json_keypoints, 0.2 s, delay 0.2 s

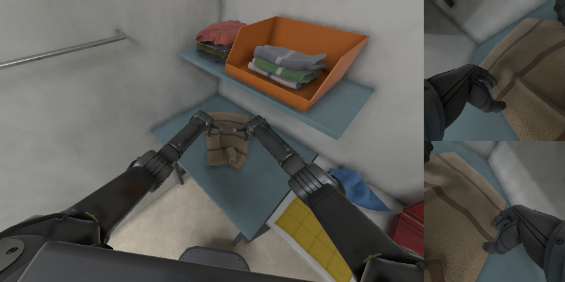R 688 -103 810, 3 0 -100, 100 -4 3, 40, tips 13 13 104, 18 65 105, 3 65 105, -11 65 102, -23 67 92. L 693 88 811, 3 0 -100, -100 3 -3, 40, tips 12 -13 105, 18 -65 105, 3 -65 105, -11 -66 103, -23 -67 92. Base. Head 7 50. Camera 131 9 1421, 63 8 -77, 12 -99 0
{"right": {"points": [684.7, -103.1, 929.5, 658.3, -102.0, 808.8, 717.7, -104.3, 810.4], "thumb": [12.8, 13.3, 104.3], "index": [17.9, 65.3, 105.0], "middle": [3.3, 65.5, 105.3], "ring": [-10.9, 65.5, 102.2], "little": [-23.4, 67.4, 92.1]}, "left": {"points": [689.5, 87.8, 930.6, 663.1, 88.8, 809.8, 722.6, 87.1, 811.5], "thumb": [12.2, -13.2, 104.8], "index": [17.5, -65.3, 105.0], "middle": [3.5, -65.4, 105.3], "ring": [-10.8, -65.8, 102.6], "little": [-23.3, -67.4, 92.2]}, "base": [0.0, 0.0, 0.000], "head": [0.122, 0.880]}

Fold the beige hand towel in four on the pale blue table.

{"right": {"points": [689.4, -103.7, 917.2, 662.0, -102.7, 796.6, 721.7, -105.0, 797.8], "thumb": [12.6, 13.9, 104.3], "index": [17.8, 65.2, 105.0], "ring": [-10.9, 64.8, 102.3], "little": [-23.3, 67.1, 92.1]}, "left": {"points": [695.1, 88.1, 917.5, 666.8, 89.2, 797.2, 726.3, 87.5, 797.9], "thumb": [12.3, -13.3, 104.9], "index": [17.5, -65.1, 105.0], "middle": [3.5, -64.7, 105.3], "ring": [-10.8, -66.0, 102.6], "little": [-23.2, -67.5, 92.2]}, "base": [0.0, 0.2, 0.000], "head": [0.123, 0.879]}
